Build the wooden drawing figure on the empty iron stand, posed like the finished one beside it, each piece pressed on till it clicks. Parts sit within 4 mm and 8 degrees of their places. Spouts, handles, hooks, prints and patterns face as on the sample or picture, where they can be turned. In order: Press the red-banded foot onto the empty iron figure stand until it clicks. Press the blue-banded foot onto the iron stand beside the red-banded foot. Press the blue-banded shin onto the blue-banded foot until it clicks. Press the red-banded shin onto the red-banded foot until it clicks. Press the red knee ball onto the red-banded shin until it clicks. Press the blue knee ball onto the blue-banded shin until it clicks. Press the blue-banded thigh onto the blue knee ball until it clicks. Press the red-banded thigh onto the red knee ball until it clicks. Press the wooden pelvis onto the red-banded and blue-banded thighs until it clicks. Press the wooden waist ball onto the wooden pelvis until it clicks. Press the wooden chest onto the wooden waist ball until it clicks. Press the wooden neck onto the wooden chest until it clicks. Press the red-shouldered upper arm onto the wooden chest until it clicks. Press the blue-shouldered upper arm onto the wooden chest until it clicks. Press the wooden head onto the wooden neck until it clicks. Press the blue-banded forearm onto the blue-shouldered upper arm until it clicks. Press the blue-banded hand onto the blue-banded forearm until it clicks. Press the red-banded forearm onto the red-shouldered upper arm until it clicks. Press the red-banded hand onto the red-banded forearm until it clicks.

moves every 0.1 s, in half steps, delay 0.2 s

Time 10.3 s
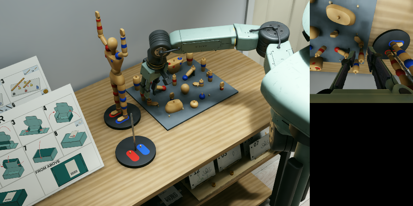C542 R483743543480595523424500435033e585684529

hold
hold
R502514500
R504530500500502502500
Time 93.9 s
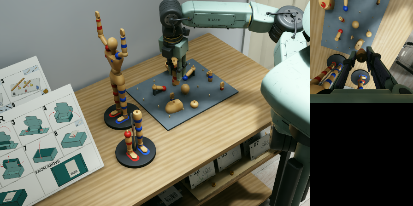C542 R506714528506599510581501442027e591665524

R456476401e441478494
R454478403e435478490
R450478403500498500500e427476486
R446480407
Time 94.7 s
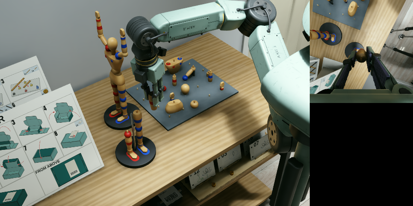C542 R485704485507599509582500443027e560654516

R427532479
R442546508
R465544518
R485536515
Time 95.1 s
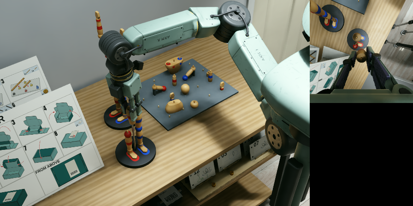C542 R468709477507599509583500444027e544657512

R495520508
hold
hold
hold
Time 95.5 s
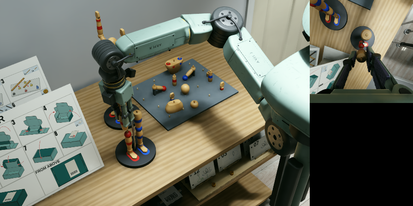C542 R465715479506599509583500444027e543660512

R504508508
R509514513
R507516512
R502514504
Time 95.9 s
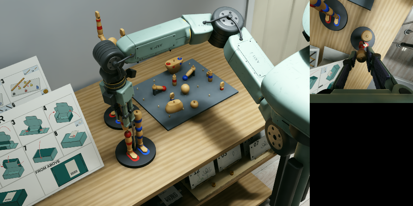C542 R466717481506599509583500444027e544660513

R500512500
R500510500
R502510500
R502510500
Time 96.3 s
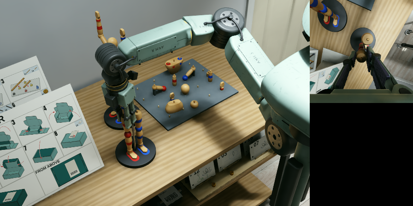C542 R466720481506599509583500444027e544662514

hold
hold
hold
R500508500
R500516500
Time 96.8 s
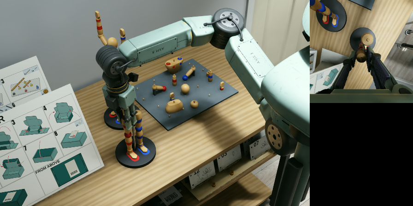C542 R466721481506599509583500444027e545662514

R500516500
R500514500
hold
hold
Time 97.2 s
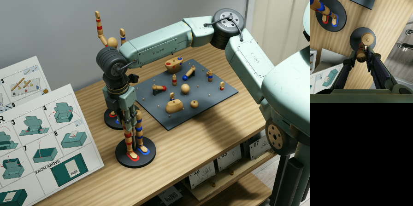C542 R466722481505599509583501444027e544663514

R500508502
R500502502
R500500500
R500500500
hold
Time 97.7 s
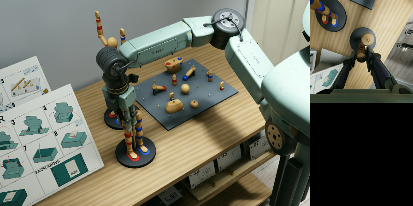C542 R466722481506599509583500444027e545662514

hold
R500500500500500500519
hold
hold
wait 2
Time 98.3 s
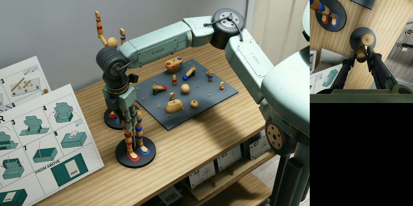C542 R466722481506599509583500444037e545662514

hold
R500490500
R500472500
R502450504500502500500
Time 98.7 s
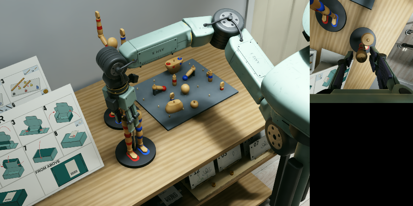C542 R466722481506599509583500444046e545662514

R509434509498508502500
R522440529496514506500
R546468557495520508500e574496527
R561494576493522510500e597514540
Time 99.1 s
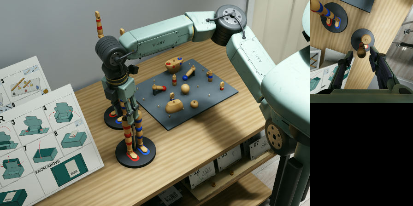C542 R468710483504600508580501441046e549657514

R565510582493522510500e605522540
R561522580493520510500e600526532
R559530578493518510500e596532524
R557538579493518508500e591540520
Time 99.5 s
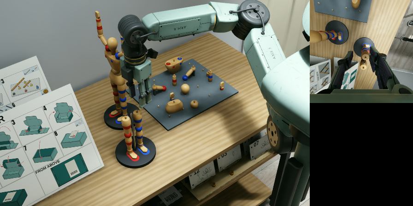C542 R481709499497600503570504428046e571661522

R557544577493520508500
R553550573493520508500
R547554573491520509500
R545562571490520507500
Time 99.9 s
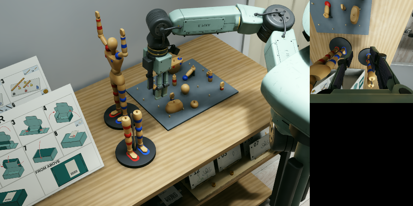C542 R493718516489599498558504419046e591670525

R542566566492520506500
R536566558494518504500
R525562545494514504500
R516554529496510502500
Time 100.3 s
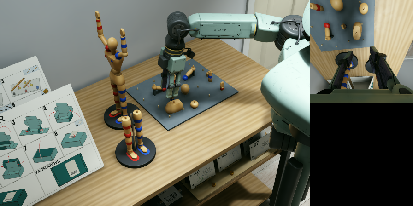C542 R503732531483598493545501411046e603680526

R509542515e510530501
R502528506500502500500
hold
R500502500
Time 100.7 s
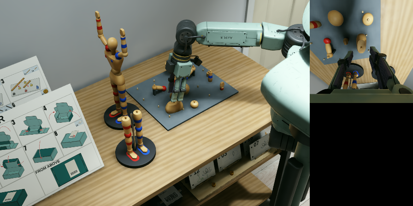C542 R506743537481598491539499408046e606687526

hold
hold
R500516498
R502532498502498502500
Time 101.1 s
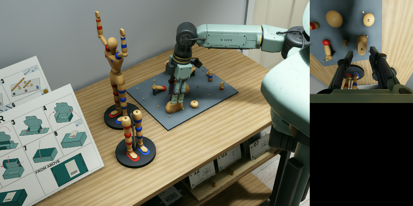C542 R506744537481598491539499408046e606687526

R502542498
R500542500
R500536500
R500526500
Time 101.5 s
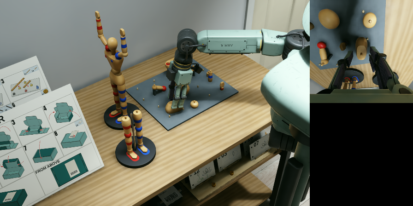C542 R506752536481598492540501408046e607691526

hold
R500502500
R500500500
hold
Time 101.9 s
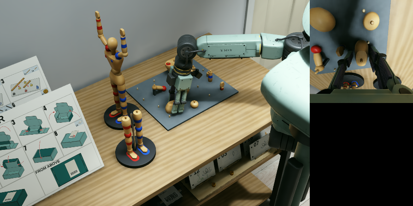C542 R506755536480598492540501408046e607693526

R500500500500500500460
R500500500500500500460
R500500500500500500460
R500500500500500500461
hold
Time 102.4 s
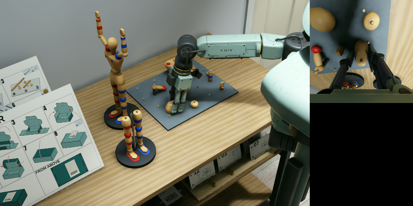C542 R506755536480598492540501408036e607693526

hold
R500496500
R500482500
R500462498
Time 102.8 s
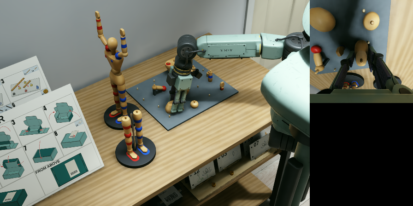C542 R506755536480598492540501408035e607692526

R496442492500496500500
R491428483500492500500
R480424467500492500500
R469422450500492500500
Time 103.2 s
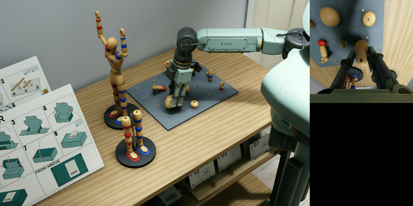C542 R505743535481598492542501409035e606686526

R462424440500490500500
R460428436498492500500e458466503
R458430432498492500500e452466501
R458432432498492500500e450466499
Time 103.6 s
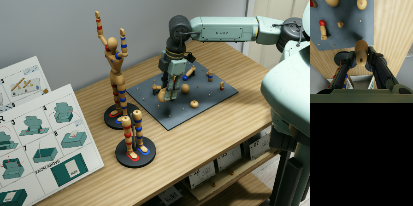C542 R497727523481598491548501412035e599678526

R456436435498492500500
R454436435498490500500
R452438433500490502500
R448442431500490502500
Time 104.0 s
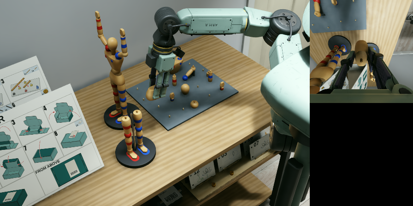C542 R488712508482598489554500416035e587669525

R446454429500490500500
R443468427500490500500e427478486
R450490433500492502500e435490488
R459508446502494502500e449496491
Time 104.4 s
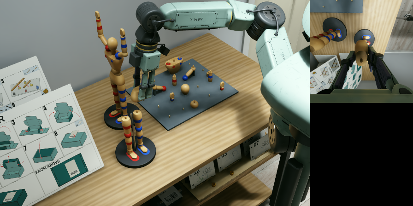C542 R476702492483598488560500420035e571662522

R472520464
R485524479
R496518492498500500500
hold
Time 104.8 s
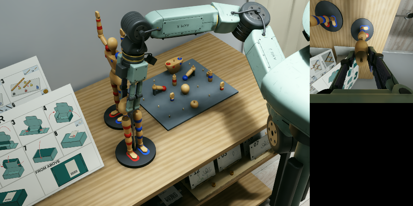C542 R469705483483598488562502422035e563662521

R500500502
hold
R502500502
R506506506502500498500
R511512509
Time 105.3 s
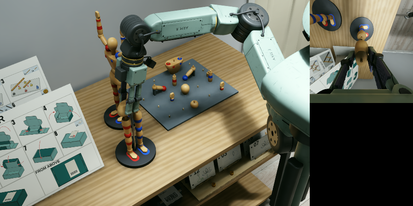C542 R469706483483598487562501422035e563662521

R508516507502502498500
R506516504
R502512502500500500500
R500508500
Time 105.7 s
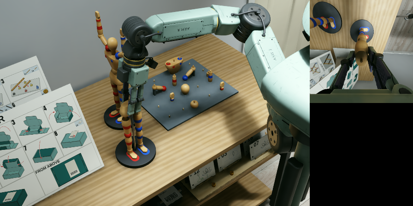C542 R471709485484598489562501421035e565663522

R500508500
R500510500
hold
hold
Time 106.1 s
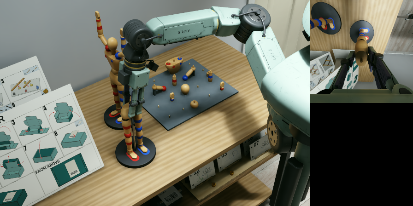C542 R471711485484598489562501421035e565664522

hold
R500508500
R500516500
R498516500
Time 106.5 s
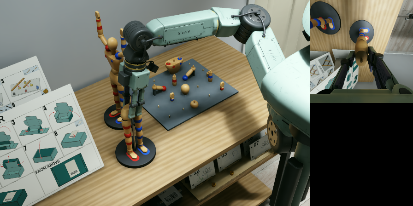C542 R471712485484598488562501421035e565664522

R498514500
hold
hold
R500506500
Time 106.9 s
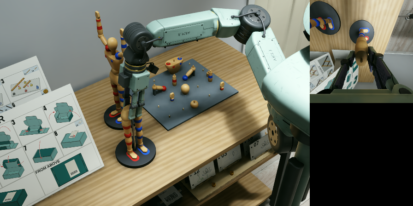C542 R471713485484598488562501421035e565665522

R500500500
hold
R500498500
hold
hold
R500498500500500500510
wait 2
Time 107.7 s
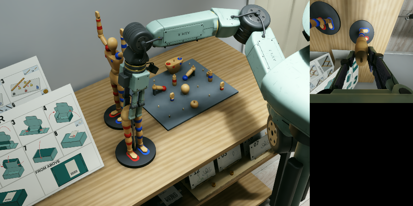C542 R471713485484598488562501421035e565664522

hold
hold
hold
R500492500
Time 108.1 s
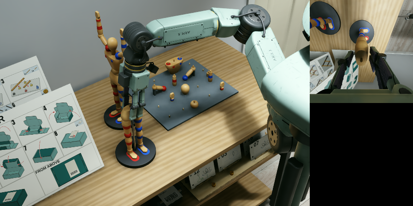C542 R471712485484598488562501421046e565664522

R500474500
R504456506502498500500
R513444513504494498500
R532454532506490494500
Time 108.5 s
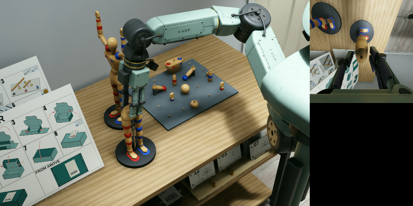C542 R471707485484598489562501422046e565662521

R553484553508488494500e543502507
R566508568510490493500e559514512
R571520572508492494500e565516512
R571528572507492492500e565518510
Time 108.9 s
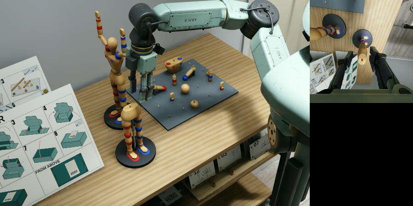C542 R482702496489599493568503427046e574661522

R569534572507494492500e561520508
R564540570507494492500
R560542566507494492500
R562550566507492492500
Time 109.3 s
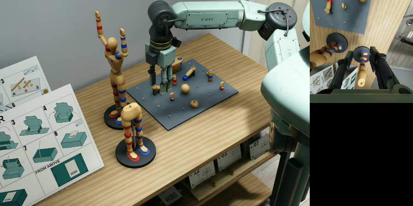C542 R497709511494600498572503431046e588665524

R558554565505492492500
R556560565505494492500
R552562559507494492500
R552568555507492492500e542532499
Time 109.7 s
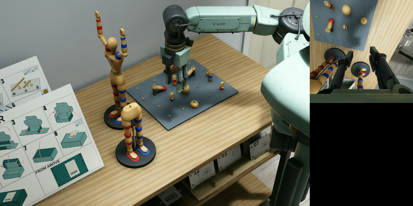C542 R510721525500600502576501435046e599671524

R551570551506492494500e538538500
R545566541506494496500
R536560532506496496500
R525550520
